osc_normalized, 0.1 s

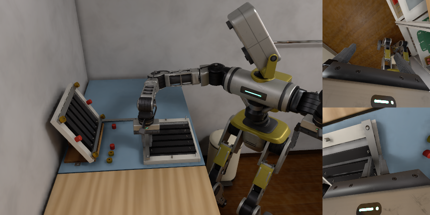R 478 -294 44, 0 0 -100, 72 -70 0, 17. L 300 300 222, 0 0 -100, -7 -100 0, 110. Base. Camera 1129 361 818, -64 -56 -53, -66 75 0

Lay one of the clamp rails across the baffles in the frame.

[0.001, 0.001, -0.013, 0.000, 0.000, 0.000, 1.00, 0.000, 0.000, 0.000, 0.000, 0.000, 0.000, -1.00, 0.000, 0.000, 0.000]
